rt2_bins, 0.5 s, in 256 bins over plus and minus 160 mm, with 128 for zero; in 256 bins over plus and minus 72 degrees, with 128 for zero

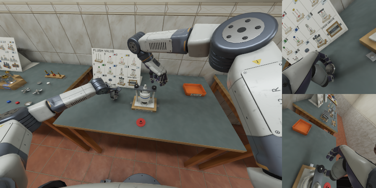R 559 -63 216, 0 -1 -100, -32 -95 1, 36, tips 15 21 124, 24 73 125, 6 72 125, -10 40 66, -21 39 60. L 616 231 14, 0 0 -100, -100 7 0, 30, tips 14 -23 124, 25 -69 125, 6 -68 125, -10 -42 56, -22 -42 51. Base. Head 3 45. Camera 131 4 541, 71 4 -70, 6 -100 0

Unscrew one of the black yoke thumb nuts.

0 130 135 101 128 128 126 193 128 134 128 128 123 128 128 122 128 128 128 128 128 128 128 128 128 128 128 128 128 214 128 128 128 128 128 128 128 128 128 128 128 128 128 128 128 128 128 128 128 128
